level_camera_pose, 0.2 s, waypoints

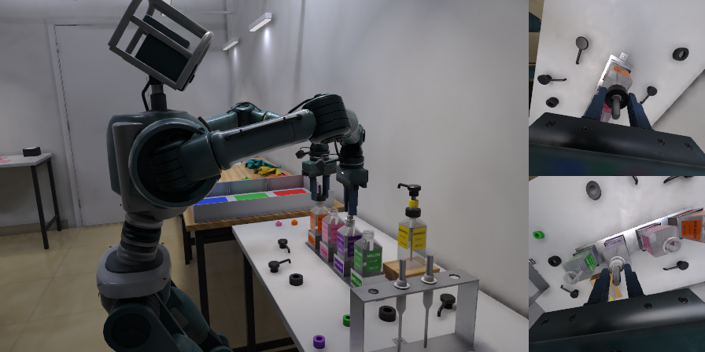R 231 331 1053, 0 100 0, -16 0 99, 26. L 173 344 1257, 1 100 0, 87 -1 49, 37. Base. Camera 524, -1 21 98, 100 4 0
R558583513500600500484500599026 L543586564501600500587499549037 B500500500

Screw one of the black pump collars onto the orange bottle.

R558579513500600500484500599026 L543586565501600501587499549000
